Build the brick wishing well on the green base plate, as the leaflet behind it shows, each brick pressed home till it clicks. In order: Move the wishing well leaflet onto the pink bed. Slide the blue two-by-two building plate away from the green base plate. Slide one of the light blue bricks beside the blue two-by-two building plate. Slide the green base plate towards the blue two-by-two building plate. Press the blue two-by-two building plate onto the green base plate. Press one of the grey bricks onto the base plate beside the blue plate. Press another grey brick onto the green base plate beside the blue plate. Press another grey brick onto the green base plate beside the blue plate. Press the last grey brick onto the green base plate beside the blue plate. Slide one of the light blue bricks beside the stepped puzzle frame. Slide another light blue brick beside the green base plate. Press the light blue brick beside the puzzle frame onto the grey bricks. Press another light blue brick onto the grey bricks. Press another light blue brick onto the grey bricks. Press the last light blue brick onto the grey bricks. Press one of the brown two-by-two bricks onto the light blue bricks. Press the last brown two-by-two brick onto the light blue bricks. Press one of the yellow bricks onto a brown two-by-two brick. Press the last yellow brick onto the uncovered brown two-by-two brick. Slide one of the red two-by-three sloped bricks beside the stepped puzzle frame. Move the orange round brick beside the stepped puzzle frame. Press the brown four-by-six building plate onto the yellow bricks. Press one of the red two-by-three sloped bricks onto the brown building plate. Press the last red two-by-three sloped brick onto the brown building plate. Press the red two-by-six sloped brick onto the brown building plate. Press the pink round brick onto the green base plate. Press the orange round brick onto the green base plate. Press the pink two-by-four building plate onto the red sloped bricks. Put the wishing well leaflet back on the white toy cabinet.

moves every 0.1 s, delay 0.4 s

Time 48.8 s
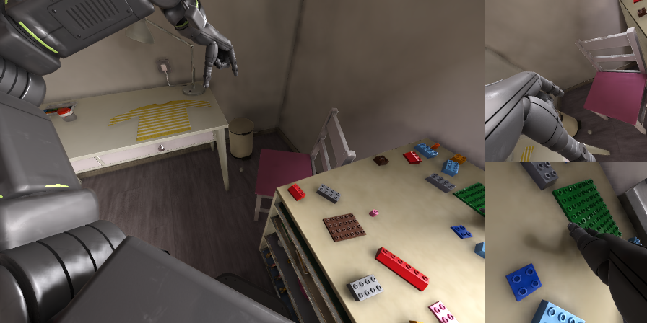C549 R663614283483596477582526551026t546587563i523621581m504631583r485619585l467603572e626550210 L487543359500600500428500430060t513511603i513411604m505464563r492466556l482467550e407523309 E523548

R492495493499500502500
R497489497m501496504
R499483499m501495505
R499478499m500499500
R499478499m500503497
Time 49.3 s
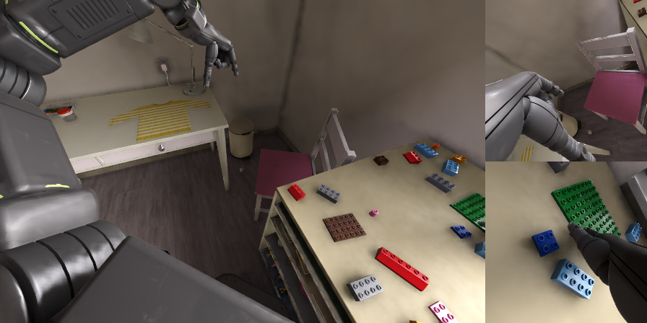C549 R652614273483596477582526551025t546587563i523621581m503630585r485619585l467603572e625552197 L487543359500600500428500430060t513511603i513411604m505464563r492466556l482467550e407523309 E523548

R499484499m500504496
hold
Rm500501499
hold
hold
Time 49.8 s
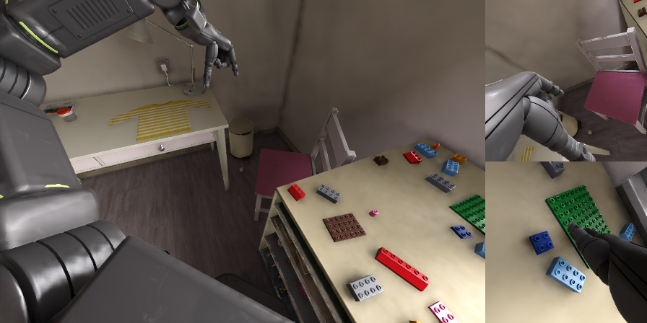C549 R651607272482596477582528550024t546587563i523621581m504626588r485619585l467603572e624552196 L487543359500600500428500430060t513511603i513411604m505464563r492466556l482467550e407523309 E523548

Rt503499501i499499502m500499501
Rt516484510i496492509m499482514r500496503l500499501
Rt518460525i493481517m499442518r502460516l502482513
Rt500436537i492473519m500416492r505425500l509448511
Rt464424533i494476514m502431462r506425467l514434487
Rt451439518i497486507r504457454l511452466
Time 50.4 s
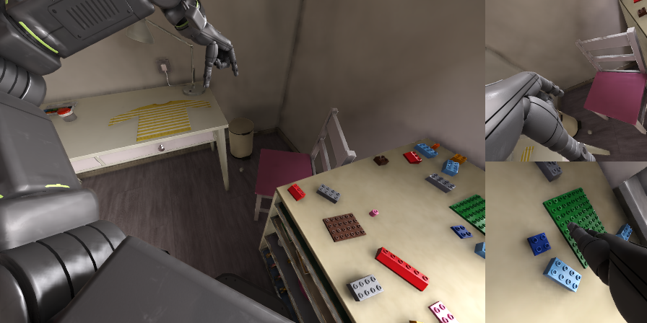C549 R651605272482595477582528550026t549586563i522620582m504628587r485619585l467603572e624551196 L487543359500600500428500430060t513511603i513411604m505464563r492466556l482467550e407523309 E523548

Rt464462503m500494480l509482468
Rm501499494
Rt492494498r500500497l502500495
Rl501500498 E493499
E472498
